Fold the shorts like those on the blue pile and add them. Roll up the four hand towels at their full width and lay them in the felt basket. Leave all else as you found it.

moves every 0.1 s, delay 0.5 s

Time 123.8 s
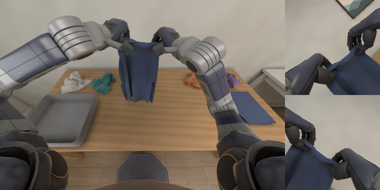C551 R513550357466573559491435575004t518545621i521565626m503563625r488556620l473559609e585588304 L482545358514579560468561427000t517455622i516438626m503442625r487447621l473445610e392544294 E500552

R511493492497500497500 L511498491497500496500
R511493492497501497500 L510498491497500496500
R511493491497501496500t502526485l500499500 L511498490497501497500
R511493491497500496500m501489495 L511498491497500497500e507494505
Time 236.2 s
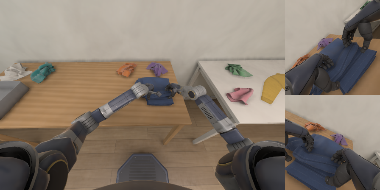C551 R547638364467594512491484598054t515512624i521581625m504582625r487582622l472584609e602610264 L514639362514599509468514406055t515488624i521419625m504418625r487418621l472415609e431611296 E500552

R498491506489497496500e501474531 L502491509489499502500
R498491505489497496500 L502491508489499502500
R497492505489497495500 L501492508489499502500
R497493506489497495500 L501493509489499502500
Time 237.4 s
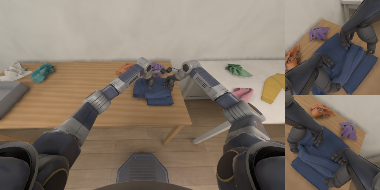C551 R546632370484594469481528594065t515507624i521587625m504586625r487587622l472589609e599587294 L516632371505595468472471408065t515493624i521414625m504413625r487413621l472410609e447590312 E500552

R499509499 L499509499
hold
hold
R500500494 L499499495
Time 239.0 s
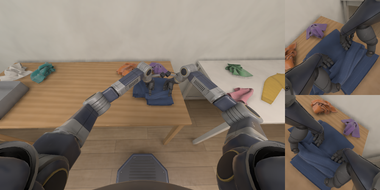C551 R546638367485593467480530593065t515507624i521587625m504587625r487587622l472589609e599589293 L516638369506594467473470409066t515493624i521413625m504413625r487413621l472410609e447593311 E500552

hold
hold
hold
L500499499
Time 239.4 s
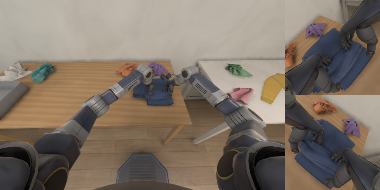C551 R546638364485593467480530593065t515507624i521587625m504587625r487587622l472589609e601591290 L516639365506594467473470409066t515493624i521413625m504413625r487413621l472410609e444595310 E500552

hold
L500499499
L500499499
hold
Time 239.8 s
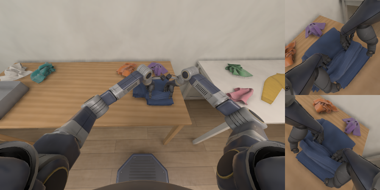C551 R546638362485593467480530593065t515507624i521587625m504587625r487587622l472589609e601591289 L516639364506594467473470409066t515493624i521413625m504413625r487413621l472410609e444596309 E500552

hold
R500500493 L499499493
R502500487r501500500e506500493 L499499487
R503500485 L498500485
R502499486 L498500486
R502500486 L498500486
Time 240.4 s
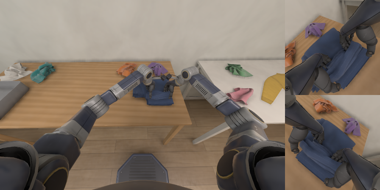C551 R546638362485593467480530593065t515507624i521587625m504587625r487587622l472589609e601591289 L517639364506594467473470409066t515493624i521413625m504413625r487413621l472410609e444596309 E500552

R502500486r499500500 L498500486
R501500486 L499500486
R501501486 L499501486
R501501485 L499502485
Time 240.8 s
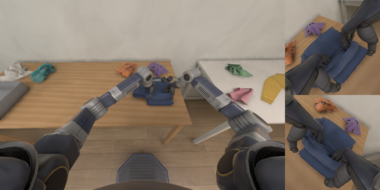C551 R547638358485593467480530593065t515507624i521587625m504587625r488587622l472589609e604592286 L516639359506594467473470409066t515493624i521413625m504413625r487413621l472410609e442598308 E500552

R500501486 L499501486
R500501486 L499501486
R500501486 L499501486m500502500e496502498
R500501488 L499501487
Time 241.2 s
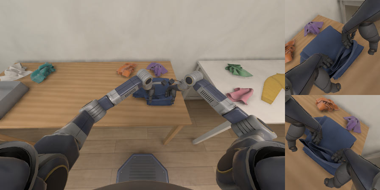C551 R548638352485593467480530593065t515507624i521587625m504587625r488587622l472589609e606594281 L516639353506594467473470409066t515493624i521413625m504413625r487413621l472410609e440601306 E500552

R499501489e503499495 L499501489
R499500489 L499501489m501503500
R499500490 L499500489
R499501490 L499500490
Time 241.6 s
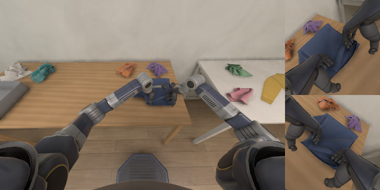C551 R548639346485593467480530593065t515507624i521587625m504587625r488587622l472589609e607596276 L516640348506594467473470409066t515493624i521413625m504412625r487413621l472410609e439603304 E500552

R499501490 L499501491m499500500
L499501494m499499500
hold
R499499499 L499499499m500499500
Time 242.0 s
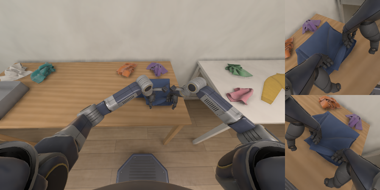C551 R548640342485593467480530593065t515507624i521587625m504587625r487587622l472589609e609597273 L516640343506594467473470409065t515493624i521413625m504413625r487413621l472410609e437605302 E500552

hold
hold
hold
hold
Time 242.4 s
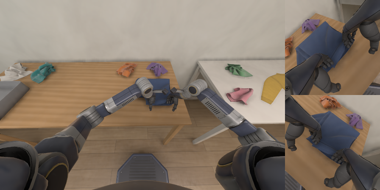C551 R548640339485593467480530593065t515507624i521587625m504587625r487587622l472589609e609598270 L516641340506594467473470409065t515493624i521413625m504414625r487413621l472410609e436606301 E500552

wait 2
R501489499t500505500i500494500m500495500r500495500l500497500 L497489500t500495500i500506500m500505500r500505500l500505500
R503479499 L496478500
R503475499m500495500r500495500l500497500 L495474499t500495500m500505500r500505500l500504500
R504475500t500504500i500497500m500496500r500496500l500496500 L493475499t500496500i500503500m500504500r500504500l500503500
R510479502503498500500m500499500r500494500l500493500 L479478502503502500500t500493500i500504500m500502500r500506500l500506500
R516483504506495500500t501512499i500493500m500497500r500498500l500497500e508492492 L464483504506504499500t500498500i500501500m500502500r500502500l500502500e471500493
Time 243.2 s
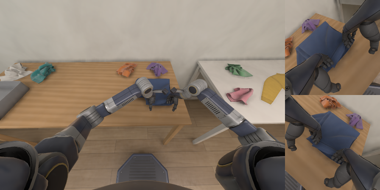C551 R548640339485593467480530593065t515507624i521587625m504587625r487587622l472589609e609598270 L516640340505594467473469409065t515493624i521413625m504413625r487413621l472410609e436606301 E500552

R519485505508494500500t500502500i500499500m500499500e509493489 L456485504507505499500t500494500i500504500m500502500e465503488
R520485505508494499500t501509499i500495500m500496500 L456486503507505499500t500501500i500499500m500501500e467504485
R520485505508494500500t500495500i500503500m500501500 L457486503507505499500
R520486505507494500500t500496500i500502500m500501500 L457486504507505499500
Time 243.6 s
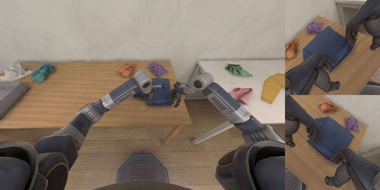C551 R551629339485593468480529593053t515512624i521581625m504580625r487581622l473584610e611594272 L513629341505594468472470409053t515488624i521420625m504419625r487419621l472417609e436603304 E500552

R520486505507494500500 L457486505507505499500
R520485505508494500500 L457486504507504499500
R520485505508494500500 L456486504507504499500e475501479
R520486504508494499500 L456486504507505499500
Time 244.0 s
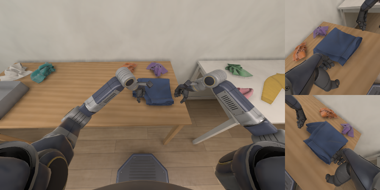C551 R560623342488597478472518594043t516520624i521576625m504578625r487580622l472582610e615591267 L494623343505597478465481408047t515484624i521422625m504421625r487421621l472418609e422604299 E500552

R520486505508494499500 L457485504507505499500
R520485505508495500500 L457486504507505499500
R520485505507495500500 L457486504507505499500
R520486505507494500500e503496495 L457486504507504499500
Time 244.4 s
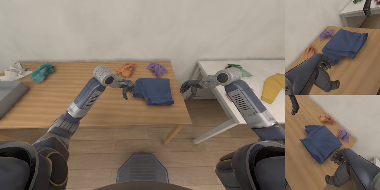C551 R569617345489599488463507593050t515515624i521579625m504580625r487580622l472582609e616590262 L476617346506599489459492409050t515485624i521421625m504421625r487421621l472418609e411607290 E500552

R520486505508494500500 L457486504507504499500
R520486504508494500500 L456486504507505499500e487496484
R520486504508494500500 L457486504507505499500e487495486
R519487504507495500500 L460487504507504499500e490495489
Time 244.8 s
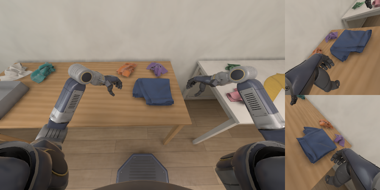C551 R578610348491600499455497589050t515514624i521579625m504580625r487580622l472582609e618590258 L457611349507600499452503412050t515485624i521421625m504421625r487421621l472418609e402607280 E500552

R511492503504497500500 L475492502
hold
R500499499 L499500499501500501500
L500500499
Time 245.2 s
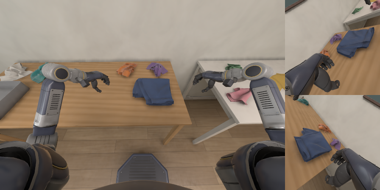C551 R587605351490599510447487584050t515514624i521579625m504580625r487580622l472582609e618589256 L438605352509599510446513417050t515485624i521421625m504421625r487421621l472418609e396607272 E500552

L500500499500500500500
hold
L500499499
hold
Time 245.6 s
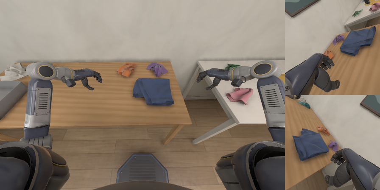C551 R591602353490598514444482581050t515514624i521579625m504580625r487580622l472582609e619589256 L429602353510598514444518419050t515485624i521421625m504421625r487421621l472418609e393605269 E500552

R500500499
R500501500 L501499499
hold
R499500499
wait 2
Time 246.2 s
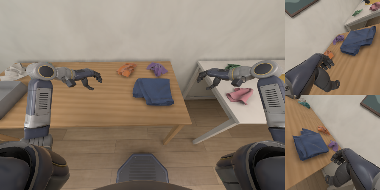C551 R591602352490598514444482581050t515514624i521579625m504580625r487580622l472582609e619589256 L429602353510598514444518419050t515485624i521421625m504421625r487421621l472418609e393606269 E500552

B503501497
B511503490
B522507480
B534510470
B543513462
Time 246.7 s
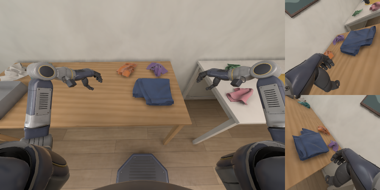C551 R591602353490598514444482581050t515514624i521579625m504580625r487580622l472582609e619589256 L429602353510598514444518419050t515485624i521421625m504421625r487421621l472418609e393606269 E500552

B549514457
B552515454
B552514453
B548513456
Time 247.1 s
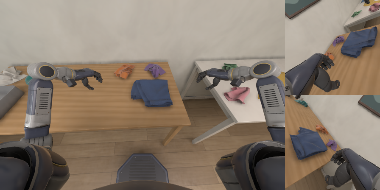C551 R591602353490598515444482581050t515514624i521579625m504580625r487580622l472582609e618589258 L429601354510598515444518419050t515485624i521421625m504421625r487421621l472418609e393606268 E500552

B542512461
B534510469
B524507478
B512504489
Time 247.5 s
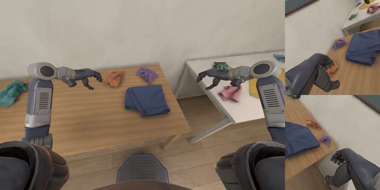C551 R591602353490598514444483581050t515514624i521579625m504580625r487580622l472582609e619589256 L429602353510598514444518419050t515485624i521421625m504421625r487421621l472418609e394606264 E500552

hold
hold
hold
L500501501
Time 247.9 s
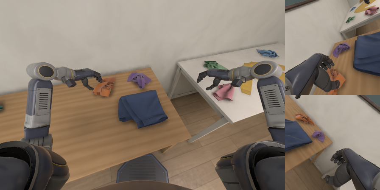C551 R591602352490598514444483581050t515514624i521579625m504580625r487580622l472582609e619589255 L429602352510598514444517419050t515485624i521421625m504421625r487421621l472418609e394606268 E500552

hold
hold
hold
hold
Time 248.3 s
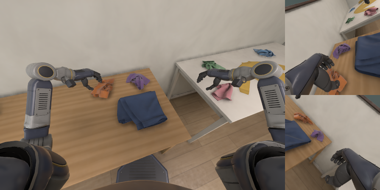C551 R591602352490598515444482581050t515514624i521579625m504580625r487580622l472582609e619589256 L429601353510598515444518419050t515485624i521421625m504421625r487421621l472418609e393606269 E500552

R500500498 L500500498
R500505499e500506502 L500506499e500505501
R499514500e500514502 L500514500e500514501
R499521500e500520501 L499520500e501520501
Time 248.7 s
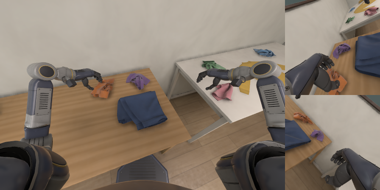C551 R591602353490598514444483581050t515514624i521579625m504580625r487580622l472582609e619589256 L429602353510598514444517419050t515485624i521421625m504421625r487421621l472418609e394606269 E500552

R500524499e499522500 L500523499e502522500
R500523499e499523500 L500524499e502522499
R500519499e500520501 L500520499e500520500
R500512499e502516502 L499513499e497516503
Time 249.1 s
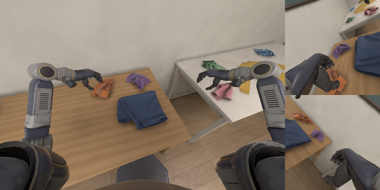C551 R591602353490598514444482581050t515514624i521579625m504580625r487580622l472582609e618588257 L429602353510598514444518419050t515485624i521421625m504421625r487421621l472418609e394605269 E500552

hold
R499500499
hold
hold
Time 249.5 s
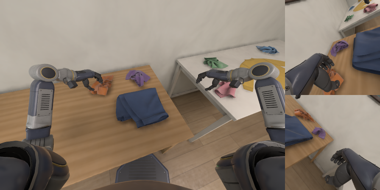C551 R591604353490598514444482581050t515514624i521579625m504580625r487580622l472582609e618589256 L429604353510598514444518419050t515485624i521421625m504421625r487421621l472418609e394606268 E500552

hold
R485502509499504501500t500495500i500505500m500505500r500505500l500504500 L506502510499498499500t500505500i500495500m500495500r500495500l501496500
R470504519498508503500 L512504521498496499500
R464505523498509503500l500504500 L514504525498495498500t500505500m500495500l500496500
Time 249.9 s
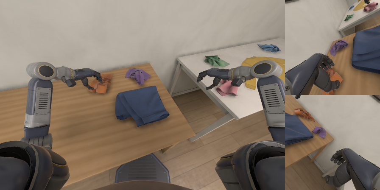C551 R591602353490598514444482581050t515514624i521579625m504580625r487580622l472582609e619589257 L429602353510598515444518419050t515485624i521421625m504421625r487421621l472418609e393605269 E500552

R465504523498510503500e495497522 L514504525499495498500r500498500
R465504522498510503500e494495524 L514503524499495498500
R465503521498509503500e492496526 L514503523499495498500
R465504522498509503500e489497528 L514504524499495499500
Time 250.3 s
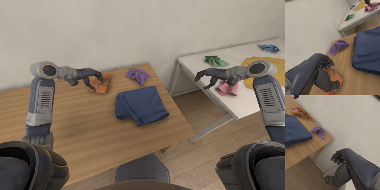C551 R587603356489598514447483583054t515512624i521581625m504582625r487582622l472584610e618589258 L431602357511599514445517418054t515487624i521418625m504419625r487418622l473416609e394605271 E500552

R465505522498510503500e487497529 L514504525499495499500
R465505522498510503500e485497529 L514504524499495498500
R465504522498510504500e483496530 L514504524499495498500
R465504522498509504500 L514503524499495499500
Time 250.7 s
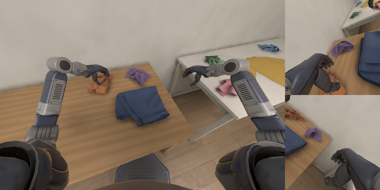C551 R571605366486598511461484591059t515510624i521584625m504584625r487584622l472587610e616588268 L438604367513599511452516414060t515491624i521416625m504416625r487415621l472413609e396603279 E500552

R466504522498509503500 L514503524499495498500
R466504522499510503500 L514503524499494498500
R465504521499510503500 L514503524499495498500
R465504521498509503500e472493528 L514503524499495499500
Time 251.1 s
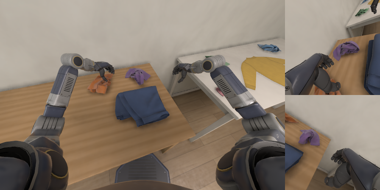C551 R556608376483598510475486596059t515510624i521584625m504584625r487584622l472587610e610587280 L444606378514599510459515410060t515491624i521416625m504416625r487415621l472413609e400599287 E500552

R465504522498509503500e470491527 L514503523499495499500
R466504522498510503500e467492525 L515503523499495498500
R466505521498510503500e465493523 L514503524499495498500
R466504521498510503500 L514503524499495498500
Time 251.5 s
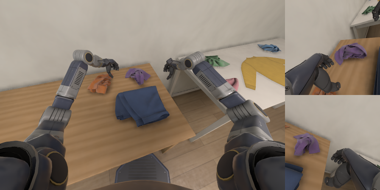C551 R541610386479597509490489599059t515510624i521584625m504584625r487584622l472587610e601585293 L451608390516598508467513407060t515491624i521416625m504416625r487415621l472413609e406596295 E500552

R468504520499509503500 L513503522499495499500
R480502512500505502500 L508502513
L503500503500499500500
L501498498
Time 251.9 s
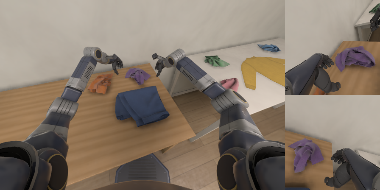C551 R525612396476597508505493600059t515510624i521584625m504584625r487584622l472587610e588582305 L457610400518598507474511404060t515491624i521416625m504416625r487415621l472413609e413591303 E500552

hold
hold
hold
L500501499
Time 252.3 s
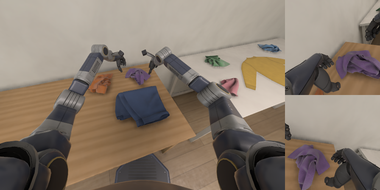C551 R514614403473596509515495599059t515510624i521584625m504584625r487584622l472587610e574579312 L461612408519598506479510403060t515491624i521416625m504416625r487415621l472413609e421586309 E500552

L500500499
R501499499
L500499499
hold
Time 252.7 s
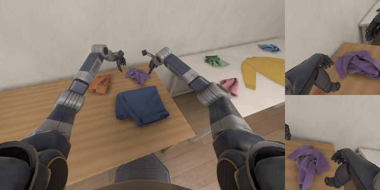C551 R514613404473596509515495599059t515510624i521584625m504584625r487584622l472587610e574579312 L462611408519598506479510403060t515491624i521416625m504416625r487415621l472413609e420586309 E500552

hold
L500500498
Re498500502 L500503498e499502501
Re498502503 L500508499e500506501
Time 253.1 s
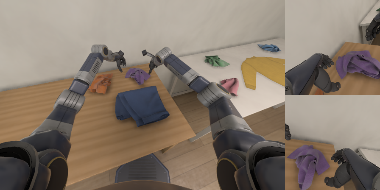C551 R515614404473596509515495599059t515510624i521584625m504584625r487584622l472587610e574579312 L461611408519598506479510403060t515491624i521416625m504416625r487415621l472413609e421586309 E500552

R500498499e497505503 L500511499e501510501
Re497507503 L501513499e502514501
Re497508503 L500516499e502517501
R500499498e497509503 L500517499e501518501
Re497509503 L500517498e501518501
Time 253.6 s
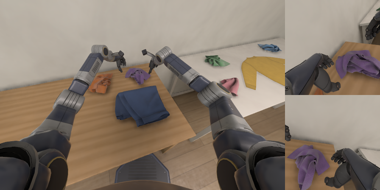C551 R514612404473596509515495599059t515510624i521584625m504584625r487584622l472587610e575578312 L461612408519598506479510403060t515491624i521416625m504416625r487415621l472413609e420585309 E500552

Re496508503 L500516498e501517501
Re496507503 L500514499e502515501
Re496506502 L500512499e502512501
R501500499e497504502 L501508499e502508501
